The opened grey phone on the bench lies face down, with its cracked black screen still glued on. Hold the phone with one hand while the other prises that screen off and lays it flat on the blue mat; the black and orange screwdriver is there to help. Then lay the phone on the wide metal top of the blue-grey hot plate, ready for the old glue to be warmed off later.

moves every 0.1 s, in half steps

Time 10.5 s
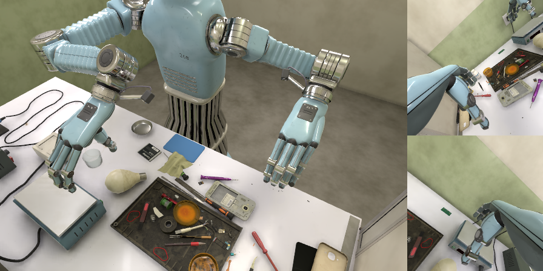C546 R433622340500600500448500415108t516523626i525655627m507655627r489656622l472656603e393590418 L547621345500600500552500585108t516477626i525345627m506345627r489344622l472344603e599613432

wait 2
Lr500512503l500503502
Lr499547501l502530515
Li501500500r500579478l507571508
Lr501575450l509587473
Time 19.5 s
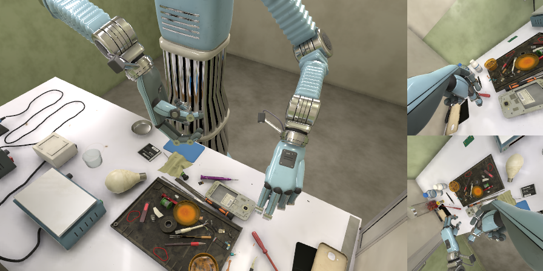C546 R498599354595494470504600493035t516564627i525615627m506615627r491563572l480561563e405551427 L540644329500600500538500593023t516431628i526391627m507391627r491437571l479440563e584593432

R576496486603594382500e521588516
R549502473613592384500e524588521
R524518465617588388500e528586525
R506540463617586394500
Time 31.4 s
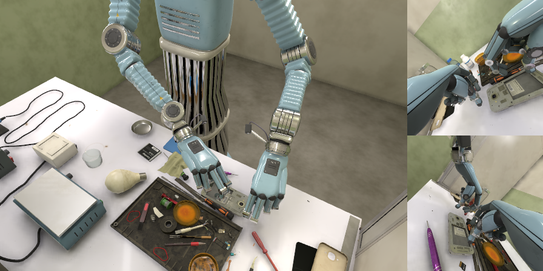C546 R508658348515596475550471419035t517564627i525615627m506615627r491563572l480561563e435594440 L535658334500600500536500593023t516431627i526391627m507391627r491437571l479440563e577601437

Re491474475
R499498504500500497500e490480482 L500500500
R504500527497504492500 L501504501
R507500549491510483500 L504506501500498500500
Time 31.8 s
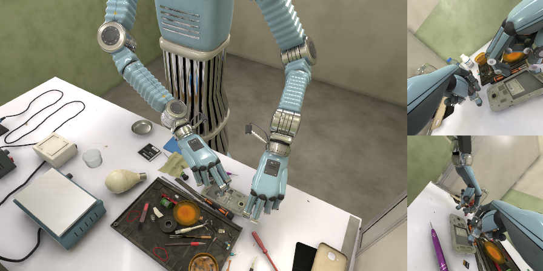C546 R509657352518594473548467418035t517564627i525615627m506615627r491563572l480561563e433592438 L535659334500600500536500593023t516431627i526391627m507391627r491437571l479440563e577601437

R510498564489514477500 L504506504500496500500
R507498566489516477500e502568595 L503504503499496501500
R509500565489514477500e511556590 L504504501
R510504561489512477500e519546583 L503502500
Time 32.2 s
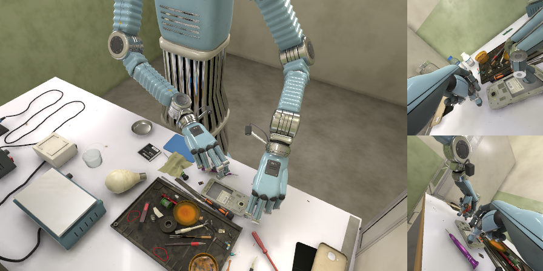C546 R511657365530588463532454418035t517564627i525615627m506615627r491563572l480561563e433606458 L536660334500600500534501594023t516431627i526391627m507391627r491437571l479440563e576601438

R506514542493510484500
R504522521496504493500
R503526506497502497500
R499524499
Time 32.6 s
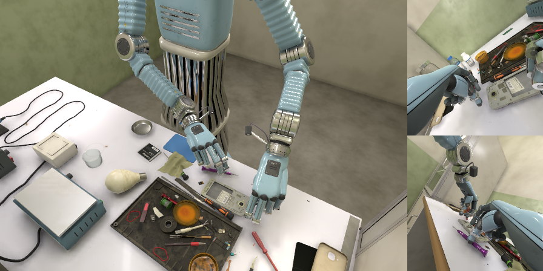C546 R512661369534584458527449418035t517564627i525615627m506615627r491563572l480561563e436610464 L536660334500600500534501594023t516431627i526391627m507391627r491437571l479440563e576601438

R499512496
R499504493
R497500492
R496500490t499500500
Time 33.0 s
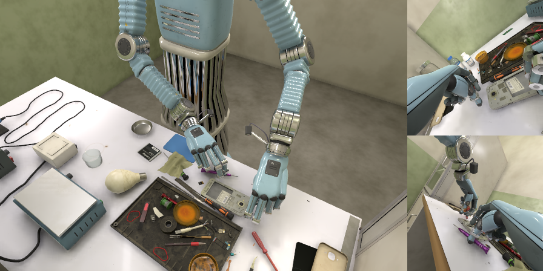C546 R512662367534584458526449418035t517564627i525615627m506615627r491563572l480561563e437609462 L536660334500600499534501594023t516431627i526391627m507391627r491437571l479440563e576601438

R496500490
R497500492
R499500490
R499500490t500499500
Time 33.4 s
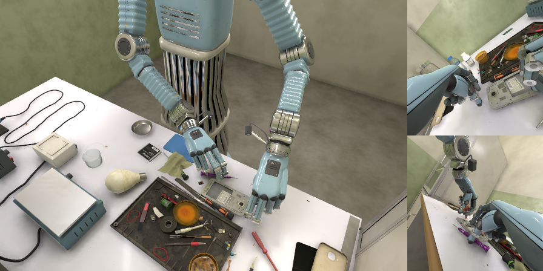C546 R511662365534585459527449418035t516564627i525615627m506615627r491563572l480561563e438608460 L536660334500600499534501594023t516431627i526391627m507391627r491437571l479440563e576601438

R497500492
R497500492
R497500492
R499498493
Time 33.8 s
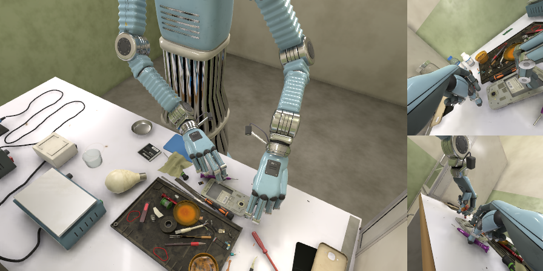C546 R511662363534585459527449418035t516563627i525615627m506615627r491563572l480561563e438607458 L536660334500600499534501594023t516431627i526391627m507391627r491437571l479440563e576601438

R499488499
R499476501
R490476493
R482482482
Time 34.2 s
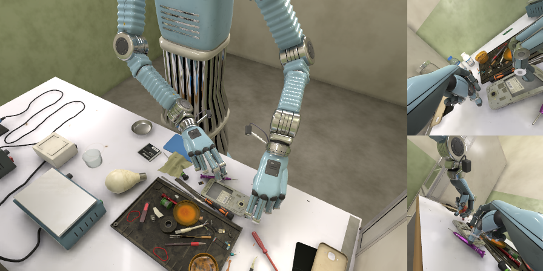C546 R509658362533585459527449418035t516563627i525615627m506615627r491563572l480561563e436608459 L536660334500600499534501594023t516431627i526391627m507391627r491437571l479440563e576601438

R470490468
R463498460
R462502459
R467502465
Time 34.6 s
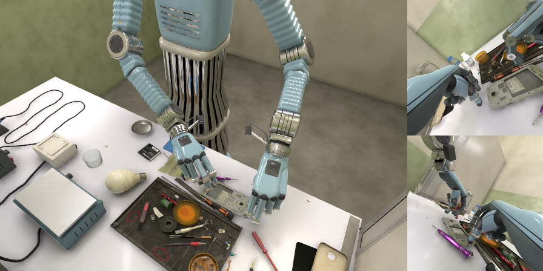C546 R502658353534585459527449418035t516563627i525615627m506615627r491563572l480561563e434604453 L536660334500600499534501594023t516431627i526391627m507391627r491437571l479440563e576601438

R482500479
hold
R500500500
hold
hold
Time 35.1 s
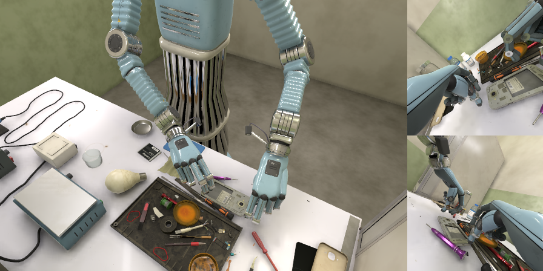C546 R501658351534585459527449418035t516563627i525615627m506615627r491563572l480561563e433602450 L536660334500600499534501594023t516431627i526391627m507391627r491437571l479440563e576601438

R500508500 L500508500
R500516500 L500516500
R500518500 L500520497
R501516499 L500518497
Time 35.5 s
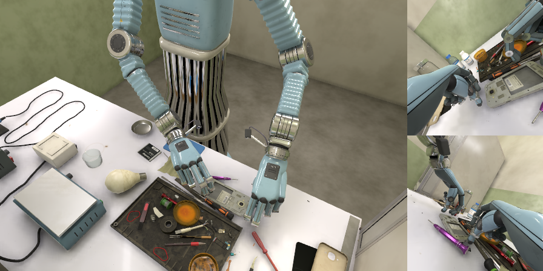C546 R501661351534584458526449418035t516563627i525615627m506615627r491563572l480561563e435601449 L536664334500600499534501594023t516431627i526391627m507391627r491437571l479440563e575602438

R503512497 L500514500
R506504497 L499508501
R506502497 L499504501
R507502496 L497502503
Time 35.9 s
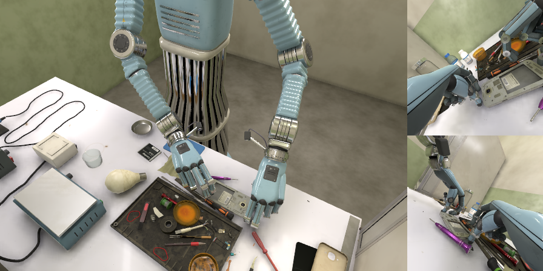C546 R502662351534584458526449418035t516563627i525615627m506615627r491563572l480561563e438601447 L536665334500600499534501594023t516431627i526391627m507391627r491437571l479440563e575602437

R507502496 L493500504
R507502496 L492500506
R510502496t501501500 L492500506
R510502496 L489502506
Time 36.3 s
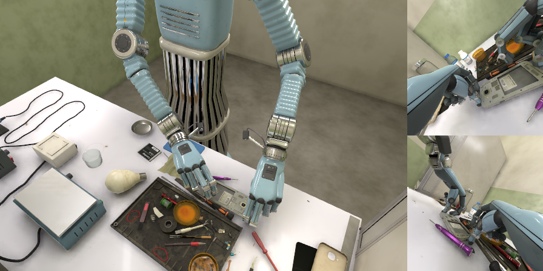C546 R503662350533585459527450418037t515562627i525615627m506615627r491563572l480561563e440600446 L535665335500600499534501594023t515430627i525390627m507391627r491437571l479440563e574603438

L490502504
Lt502501500
Rt502503500 Li501501500
Rt503504500
Li501502500
Lt503500501
Rt503505499
R508502497t504505499 L490500504
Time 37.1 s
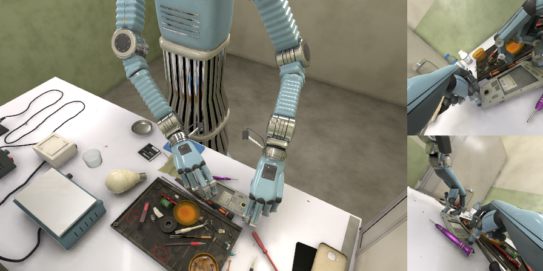C546 R503663350533585460527450418036t515563627i525615627m506615627r491563572l480561563e440600446 L535665334500600499534501594023t516430628i525391627m507391627r491437571l479440563e574603438

R508498497 Li501502500
R510494499 L489498506
R511492500 L490496507
R511490500t504503500 L490494507
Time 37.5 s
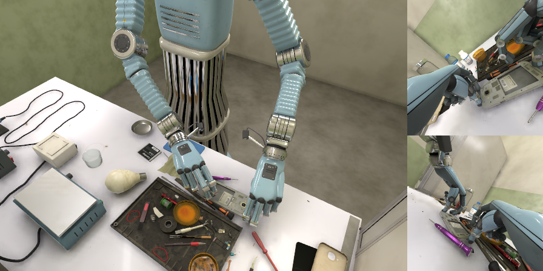C546 R502662350533585459527450418034t516564627i525615627m506615627r491563572l480561563e439600447 L535665335501600499534501594023t516431628i526391627m507391627r491437571l479440563e574603439

R510488499 L489494506
R510492499t504502500
Lt502499499
Rt502502500
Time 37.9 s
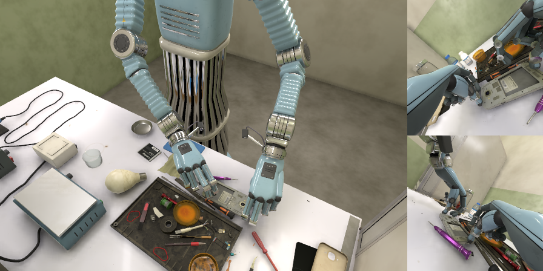C546 R503661349533585459527450418034t517564627i525615627m506615627r491563572l480561563e439600447 L535664335500600499534501594023t517430628i526391628m507391627r491437571l479440563e574603439

Lt501498499
Rt501502500
R506496500t501502500 L493498504t501498500i500501500
R507494499 L493496504t500498500
R506492500t501502500 L494494503t500499500
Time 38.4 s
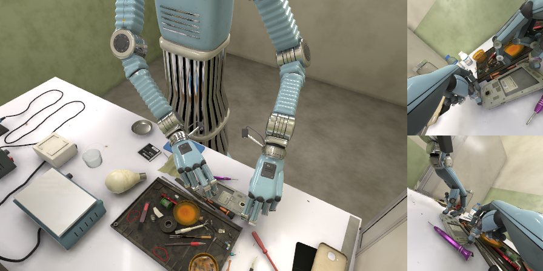C546 R503661349533585459527450418035t517563627i525615627m506615627r491563572l480561563e439600447 L535664335500600499534501594021t517428627i526391628m507391627r491437571l479440563e574603439

R506490500 L496492504
Li500502499
hold
Lt500499500i499503499
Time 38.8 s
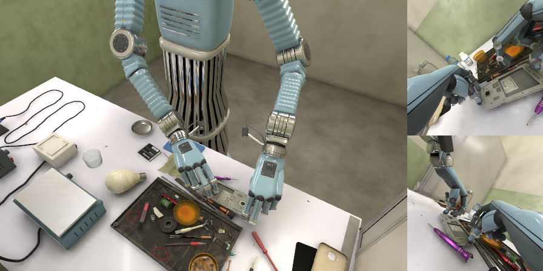C546 R503660349533585459527450418036t517562627i525615627m506615627r491563572l480561563e438600447 L534663335500600499534501594020t517428627i526391628m507391627r491437571l479440563e574603439

Rt501504500
Lt500499500i500502499
R506494500 L494498503t500497499
R507492499 Lt500499500
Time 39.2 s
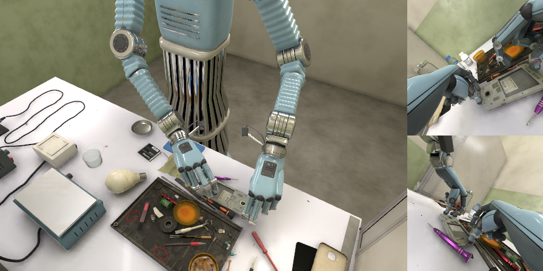C546 R503660349533585459527450418036t516562627i525615627m506615627r491563572l480561563e438600447 L534663335500600499534501594018t517426627i525391627m507391627r491437571l479440563e574603439

R506490497 L493496504t500499500
R506488497t501505499 L494494506t500502501
R506486500 L494492506i501502500
R506484500t502506499 L494492506
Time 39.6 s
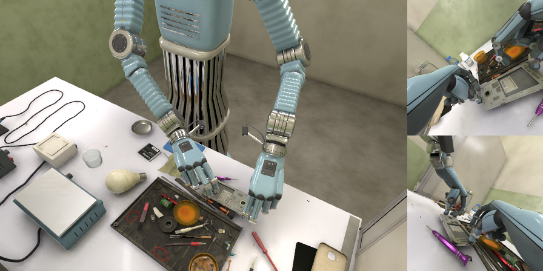C546 R504659349533585459527450418035t515563627i525615627m506615627r491563572l480561563e437601448 L534661335500600499534501594019t517426627i525391627m507391627r491437571l479440563e574603439

R507484499e493496496 L493490504
R507486499e494494492 L493490504
R507486499 L493492504t500501500
R507486499 L493494507i500503500
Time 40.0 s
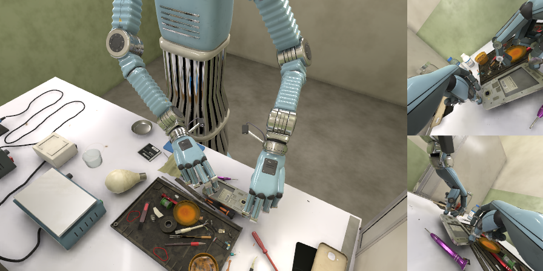C546 R503657349533585459527450418034t515564627i525615627m506615627r491563572l480561563e435600448 L534659335500600499533501594020t517427627i526390627m507391627r491437571l479440563e575603439

R507488499t503503500 L493496507
hold
L493500504501502501500t500500499i501504499
Lt500499499
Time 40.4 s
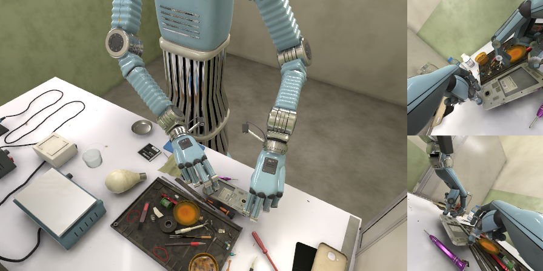C546 R504656349533585459527450418035t516563627i525615627m506615627r491563572l480561563e435600448 L535659335501600499533501594020t517428627i525391628m507391627r491437571l479440563e575603439

Lt500498499
Lt500500501
Lt500501501
hold
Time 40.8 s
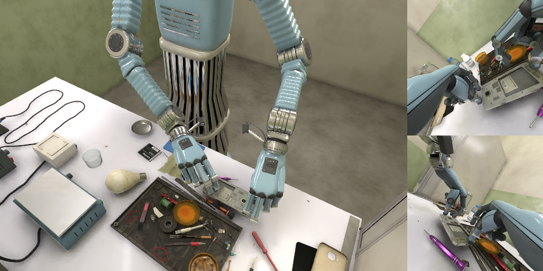C546 R504656349533585459527450418036t516563627i525615627m506615627r491563572l480561563e435600448 L535659335501600499533501594019t517427627i526392627m507391627r491437571l479440563e575603439

hold
Li500502500
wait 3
Rt503505499
hold
Li501503499
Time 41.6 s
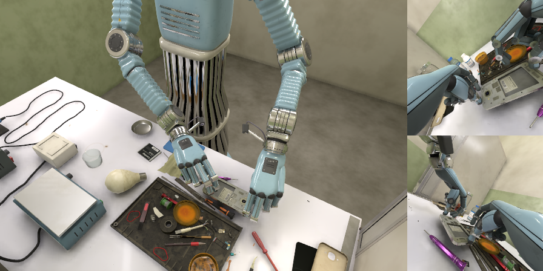C546 R503656349533585459527450418034t516564627i525615627m506615627r491563572l480561563e435600448 L535659335501600499533501594020t517427627i525391628m507391627r491437571l479440563e575603439

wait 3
Rt502503500
hold
hold
Li500503499
L492498506
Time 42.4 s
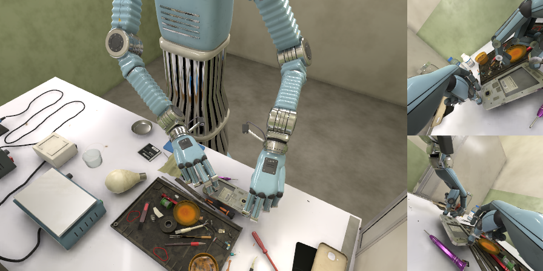C546 R504656349533585459527450418036t516563627i525615627m506615627r491563572l480561563e435600448 L535659335501600499533501594020t517427627i526391627m507391627r491437571l479440563e575603439

hold
hold
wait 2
Rt502506499
hold
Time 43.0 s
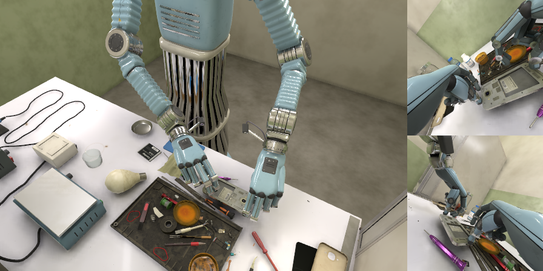C546 R504656349533585459527450418035t516563627i525615627m506615627r491563572l480561563e435600448 L535659335501600499533501594020t517427627i525391627m507391627r491437571l479440563e575603439

hold
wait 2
Rt503504500
hold
hold
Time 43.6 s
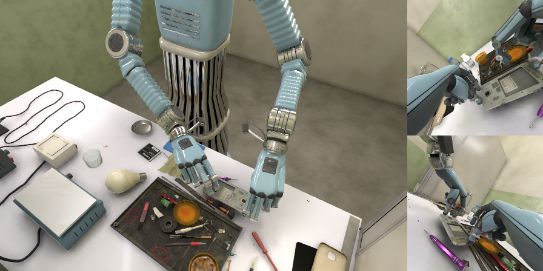C546 R504656349533585459527450418035t516563627i525615627m506615627r491563572l480561563e435600448 L535659335501600499533501594020t517427627i525391627m507391627r491437571l479440563e575603439

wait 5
Li501503500
hold
hold
R506494500500500497500 L493498507501500501500
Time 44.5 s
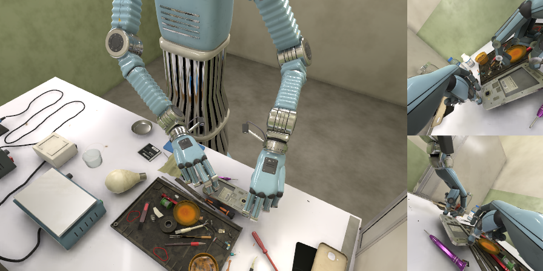C546 R504656349533585459527450418036t516563627i525615627m506615627r491563572l480561563e435600448 L535659335501600499533501594020t517427627i526391628m507391627r491437571l479440563e575603439

R506494503500498497500t502506499 L493498513501498501500
R507494507497494497500t502507499 L496498521501496501500
R506492511497490497500 L497498528501492501500
R507490516497488497500 L497498537501490501500
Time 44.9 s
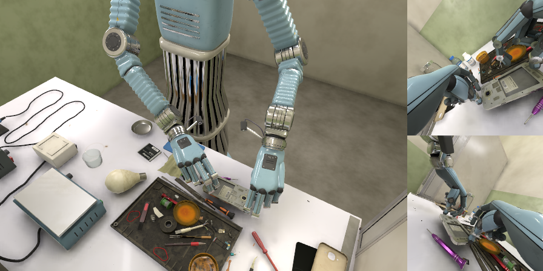C546 R503655351535585461531450419034t516564627i525615627m506615627r491563572l480561563e432599447 L535658338501600499529501596020t517427627i526391628m507391627r491437571l479440563e573604444

R509494520499486499500 L497500545501488501500
R510494524499482499500t502504500 L500500551500484503500i500503499
R509494525500480497500 L500500557501482504500
R511494528499478496500 L502500561503480503500
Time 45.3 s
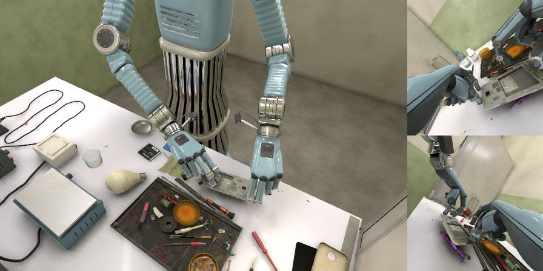C546 R504655356539585466541451424035t516564627i525615627m506615627r491563572l480561563e426596445 L537658348501600499516501599019t517427627i526392627m507391627r491437571l479440563e566607457

R511496528499478496500t503505500e489440441 L502500561501478501500i500502499e458506571
R507496518500484497500e497440441 L502500564501476501500e469498568
Re504470470 L499500561501478501500e482490561
R506498503 L497500540500488503500e492490537
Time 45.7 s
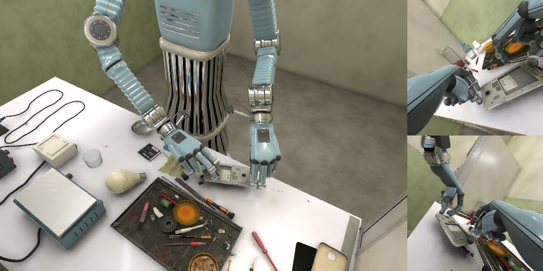C546 R504655360543585471549450429036t516563627i525615627m506615627r491563572l480561563e423586436 L539658360501600499498501600019t517427627i525392627m507391627r491437571l479440563e559607471

Le499496513
L492500503
L490500501501502501500
L492498503
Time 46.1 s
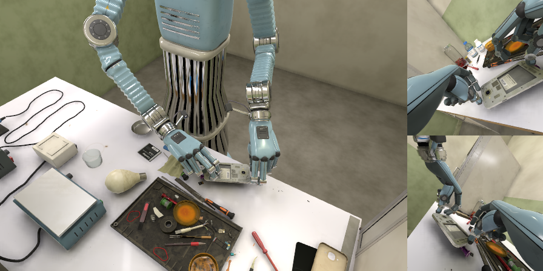C546 R504655360543585471550451429036t516563627i525615627m506615627r491563572l480561563e423586436 L539659362501600500496500600019t517427627i525392627m507391627r491437571l479440563e558607473

R510496501 Li501501500
Rt503507499
hold
hold
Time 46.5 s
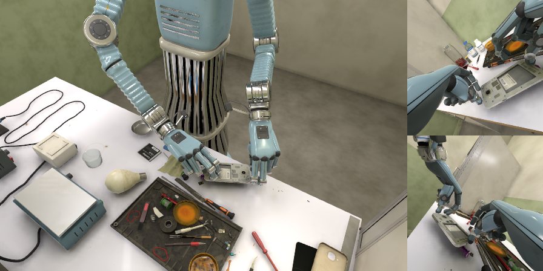C546 R504655360543585471550451429034t516564627i525615627m506615627r491563572l480561563e423586436 L539659362501600500496500600020t517427627i525391627m507391627r491437571l479440563e558607473

Rt503505500
Li501502500
Rt503504500
Rt503504500
